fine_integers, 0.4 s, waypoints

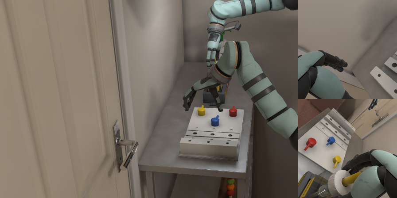R 583 -143 152, 0 1 -100, 6 100 1, 48, tips 12 9 104, 20 69 106, 5 69 105. L 491 293 190, 0 1 -100, -100 -9 0, 81, tips 13 10 103, 18 -89 104, 3 -89 105. Base. Camera 121 1466 828, 38 -81 -44, -92 -39 -7
58263,-14339,15243,977,31391,83,4799,1237,873,10437,2025,6928,10556,523,6936,10515,49118,29263,18997,-23145,21222,110,8060,1278,1030,10333,1780,-8898,10428,344,-8947,10526,0,0,0

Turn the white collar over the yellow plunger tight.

58194,-14436,15297,392,31394,36,2280,1244,1678,10442,2025,6055,10559,520,6107,10519,49058,29304,19007,-23020,21389,44,8060,1278,1030,10333,1780,-8898,10428,344,-8947,10526,-4,-1,-3
